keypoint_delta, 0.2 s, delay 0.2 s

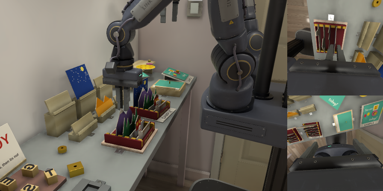R 109 52 1076, 0 100 0, 49 0 87, 110. L -61 293 688, 0 100 1, -94 0 35, 10. Camera 1203, 0 35 94, 100 -1 0

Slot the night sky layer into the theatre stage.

R500500500500500500500500500 L473431531464501512539500485
